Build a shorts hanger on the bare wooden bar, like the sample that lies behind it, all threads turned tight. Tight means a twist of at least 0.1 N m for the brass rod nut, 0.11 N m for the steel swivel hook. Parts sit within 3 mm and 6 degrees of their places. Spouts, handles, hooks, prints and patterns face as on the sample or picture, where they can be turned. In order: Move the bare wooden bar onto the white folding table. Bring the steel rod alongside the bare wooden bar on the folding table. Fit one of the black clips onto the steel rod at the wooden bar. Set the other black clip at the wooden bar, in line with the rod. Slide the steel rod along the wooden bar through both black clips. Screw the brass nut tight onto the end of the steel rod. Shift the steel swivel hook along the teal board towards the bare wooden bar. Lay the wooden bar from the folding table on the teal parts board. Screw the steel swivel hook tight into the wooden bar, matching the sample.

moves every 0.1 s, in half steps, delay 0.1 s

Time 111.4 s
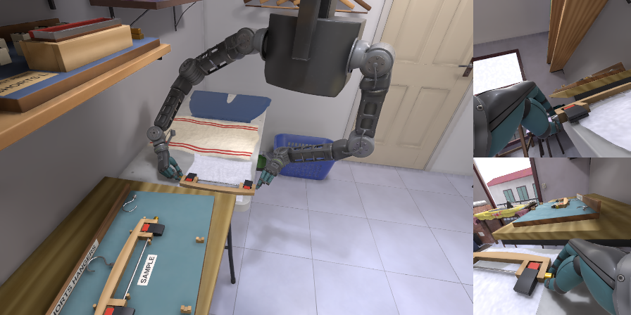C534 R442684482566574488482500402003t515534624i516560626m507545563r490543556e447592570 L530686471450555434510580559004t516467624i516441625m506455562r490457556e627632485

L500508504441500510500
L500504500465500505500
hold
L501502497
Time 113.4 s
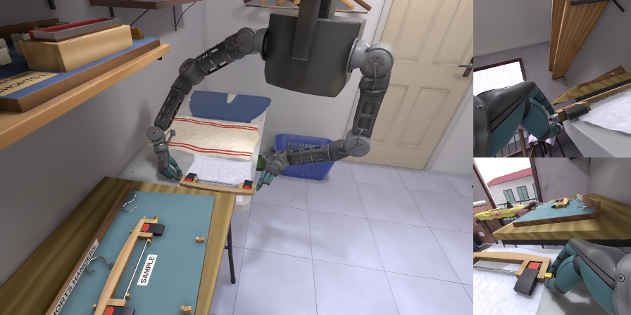C534 R442684482566574488482500402003t515534624i516560626m507545563r490543556e447592570 L530686470451564441512572568012t515472624i515434625m507456571r490460565e628632485

L496490486599500486500m500500502e568486504
L497492484597500486500m500500502e550488523
L498494486590500490500e527494512
L497498488581500489500e504498480
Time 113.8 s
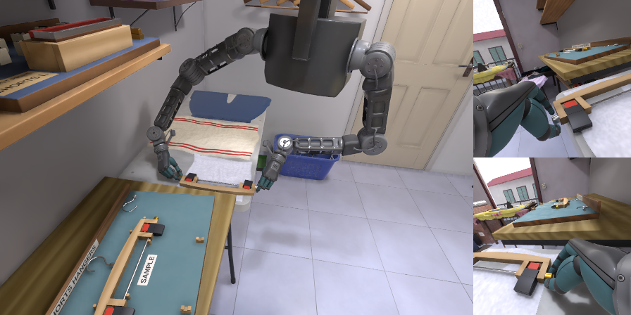C534 R441684482566574488482500402003t515534624i516560626m507545563r490543556e447592570 L529686470458591495515513598011t515472624i515434625m507457574r490460566e642630486

L496500486580500488500e491502460
L497504488582500487500e480502452
L499508489585500488500e472504449
L499510489588500486500
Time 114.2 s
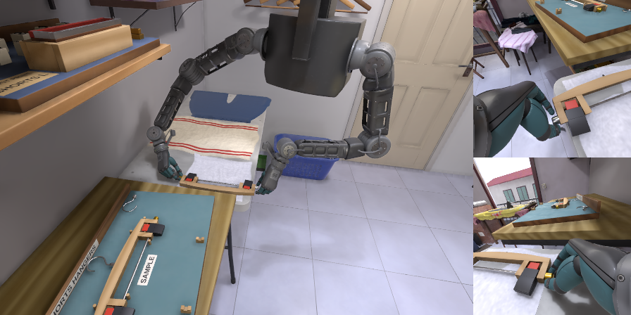C534 R441684482566574488482500402003t515534624i516560626m507545563r490543556e447592570 L529686469465582545514457589011t515472624i515434625m507457574r490460566e641630480

L499512489590500485500
L498514492596500485500
L499516494603500484500
L499514498601500485500e417496454
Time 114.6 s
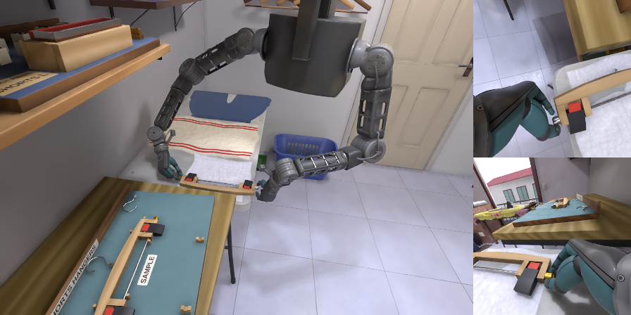C534 R441684482566574488482500402003t515534624i516560626m507545563r490543556e447592570 L529686469471533590506407536011t515472624i515434625m507457574r490460566e628631469

L498514501589500488500e420490451
L500514500578500488500e417486459
L501512502568500489500e416482466
L500508504556500492500e420480470
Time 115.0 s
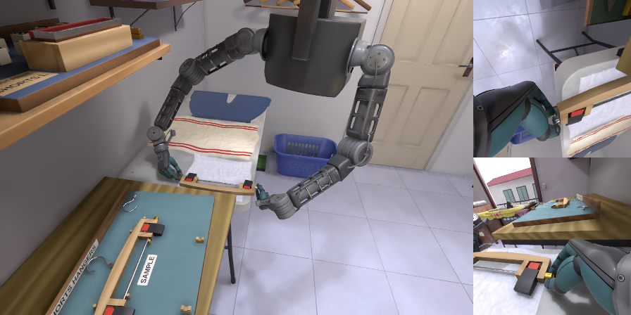C534 R441684482566574488482500402003t515534624i516560626m507545563r490543556e447592570 L529687469471480594499402479011t515472624i515434625m507457574r490460566e611628460

L502508504547500492500
L502508504534500493500
L501504502518500496500
hold
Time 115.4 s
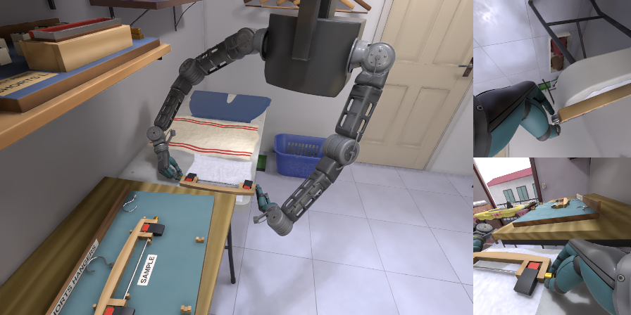C534 R441684482566574488482500402003t515534624i516560626m507545563r490543556e447592570 L528687469470459586496410456011t515472624i515434625m507457574r490460566e599624456

hold
hold
hold
Lt500496500i500505500
hold
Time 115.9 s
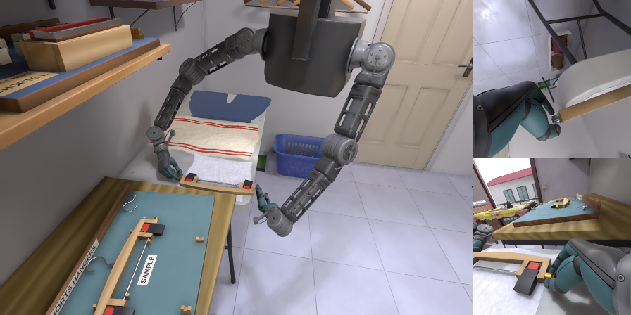C534 R441684482566574488482500402003t515534624i516560626m507545563r490543556e447592570 L529687469470459586495411455010t515471624i515435625m507457574r490460566e598624456

Li500505500
Lt500497500i501505500
Lt500497500i501505500
Lt500499500i500503499
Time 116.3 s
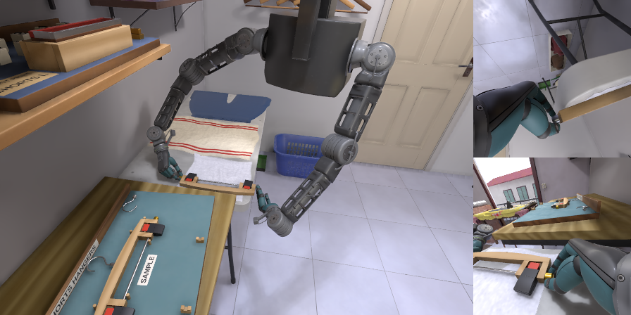C534 R441684482566574488482500402003t515534624i516560626m507545563r490543556e447592570 L529687469470459586495411456005t515468624i516439626m507457574r490460566e598624456

Lt501495498i501506497m500500499r500500499
Lt501491497i501510496m500500497r500500497
Lt501489497i502511497
Lm500500497r500500497
